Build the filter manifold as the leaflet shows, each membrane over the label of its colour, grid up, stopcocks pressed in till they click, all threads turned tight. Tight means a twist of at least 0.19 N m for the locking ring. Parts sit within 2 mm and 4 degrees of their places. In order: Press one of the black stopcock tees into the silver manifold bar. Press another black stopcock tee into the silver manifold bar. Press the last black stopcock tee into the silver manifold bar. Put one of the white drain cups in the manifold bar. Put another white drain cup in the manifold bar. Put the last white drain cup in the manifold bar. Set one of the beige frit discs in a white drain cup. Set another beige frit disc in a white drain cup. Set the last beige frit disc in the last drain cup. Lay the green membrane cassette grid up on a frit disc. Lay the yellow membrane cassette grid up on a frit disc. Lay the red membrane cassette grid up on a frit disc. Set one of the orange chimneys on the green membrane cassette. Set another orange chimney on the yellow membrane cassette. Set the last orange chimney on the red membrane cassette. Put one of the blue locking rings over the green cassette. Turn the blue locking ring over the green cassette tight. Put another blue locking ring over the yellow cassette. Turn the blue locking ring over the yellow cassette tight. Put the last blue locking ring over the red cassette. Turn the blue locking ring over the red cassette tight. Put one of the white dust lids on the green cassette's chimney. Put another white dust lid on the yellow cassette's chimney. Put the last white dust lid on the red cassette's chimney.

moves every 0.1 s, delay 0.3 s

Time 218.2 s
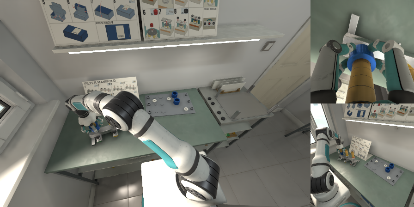C548 R400673351500600500597500475056t500463648i534488646m520528646r478528646l466487648e483568307

Rm503504500l494500499
Rt500498499i503500500m501502500r499502500l497500500
R501498499t500501500l500501500
R501496499r501500500
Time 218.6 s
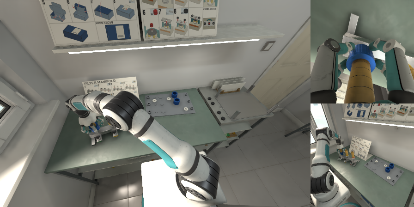C548 R400673351500600500597500475062t500460647i536487646m523531646r476531646l463487647e482568307

R501495499500495500500
R501496499500476500500
R502498499500457500500
R502499499500449500500
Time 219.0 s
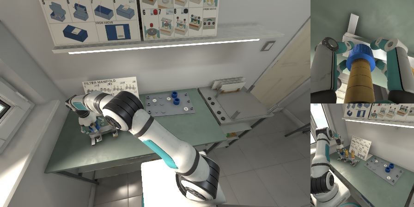C548 R400673351500600500597500475066t500459647i539487647m524533646r475533647l460487646e483568307

R501499499500448500500
R501499499500447500500
R501499499500447500500
R502498499500447501500
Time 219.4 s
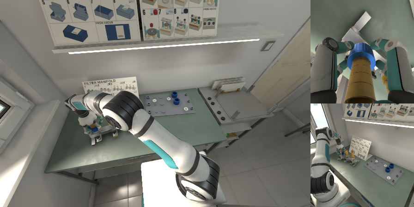C548 R400672351500600500593500537066t500459647i539487647m524533646r476533647l461487646e483568307

R502498499500447501500
R501498500500448500500
R501499500500448500500
R501500499500447500500
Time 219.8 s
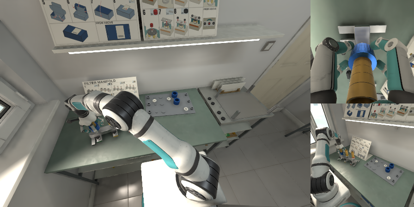C548 R400672351500600500548500588066t500459647i539487647m524533646r476533647l461487646e483568307

R501499499500447500500
R501498499500447500500
R501498499500448500500
R502499499500448500500
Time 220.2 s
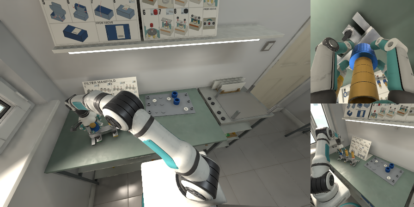C548 R400672351500600500471500596066t500459647i539487647m524533646r476533647l461487646e483568307

R502499499500447500500
R501499499500447500500
R501498499500448500500
R501499499500448500500
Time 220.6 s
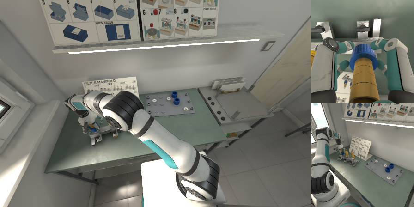C548 R400672351500600500412500547066t500459647i539487647m524533646r476533647l461487646e483568307

R501499499500447500500
R501499499500447500500
R502498499500447501500
R502498499500447501500
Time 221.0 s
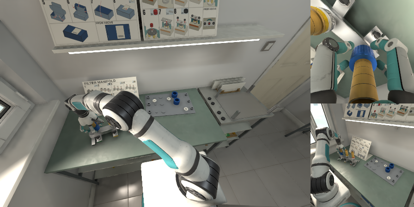C548 R400672351500600500408500462066t500459647i539487647m524533646r476533647l461487646e482568307

R501498500500448500500
R501499500500448500500
R501499499500447500500
R502499499500447500500
